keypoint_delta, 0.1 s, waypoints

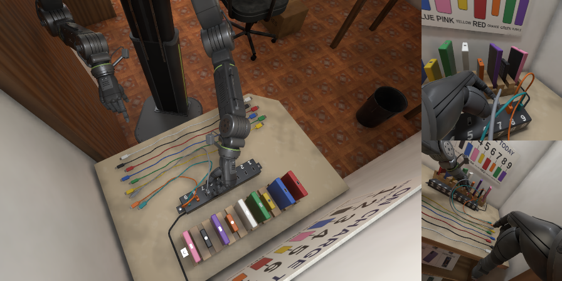R -265 618 401, 21 96 -21, 25 -26 -93, 60, tips 13 -11 103, 13 88 104, 5 36 63, -9 33 56, -18 33 50. L 3 671 154, -63 68 -37, -51 0 86, 4, tips 13 -27 105, 13 -51 106, 6 -37 56, -8 -35 50, -18 -34 45. Base. Camera 759, 1 90 43, 100 -1 0

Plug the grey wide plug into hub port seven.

R501500501498501503498498494t500500500i501501500m501500500r500500500l500500500 L494510497502499496497499504t501491497i501510497m500499498r500499498l500500498 B500500499
